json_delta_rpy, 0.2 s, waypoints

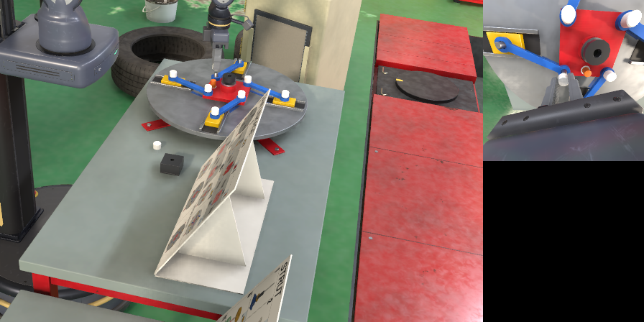R 468 153 117, 0 0 -100, 35 -94 0, 20. Base. Camera 840 -1650 1011, -12 82 -56, 97 21 9

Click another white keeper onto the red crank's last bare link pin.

{"arm": {"position": {"x": 0.4, "y": -0.1, "z": -6.0}, "rotation": {"roll": 0.1, "pitch": -0.2, "yaw": -0.2}, "grip": 0.00}, "base": {"forward": -0.7, "left": 0.6, "turn_left": 0.0}}
